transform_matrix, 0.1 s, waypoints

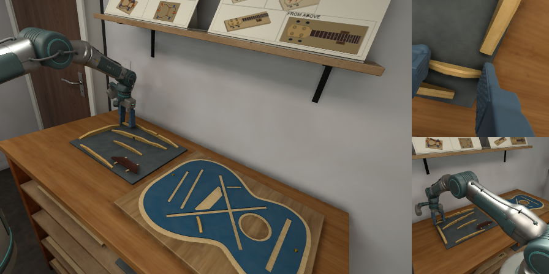R 760 174 27, -1 13 -99, -4 99 13, 54. Base. Camera 73 -671 548, 79 39 -47, 51 -85 14
matrix: -0.999 -0.044 -0.011 0.760 -0.045 0.991 0.126 0.174 0.005 0.126 -0.992 0.027; gripper: 0.054
base: 0.000 0.000 0.000

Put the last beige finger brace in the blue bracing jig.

matrix: -0.999 -0.045 -0.013 0.759 -0.046 0.991 0.126 0.174 0.007 0.127 -0.992 0.064; gripper: 0.051
base: 0.001 0.000 0.000
